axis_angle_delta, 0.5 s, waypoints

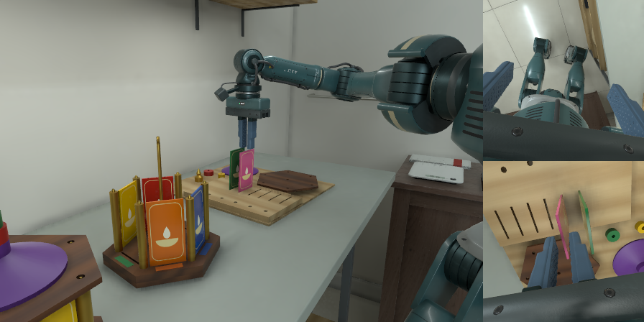R 228 -573 149, 0 -1 -100, 41 -91 1, 15. L 352 26 451, 0 0 -100, 0 -100 0, 110. Base. Camera 677 224 345, -46 -85 -26, -88 48 1

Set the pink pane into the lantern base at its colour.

right position: -0.1 0.0 -5.7; rotation: -0.87 -0.46 -0.17 1.8
left position: 0.0 0.0 0.0
base: 0.0 0.0 0.0
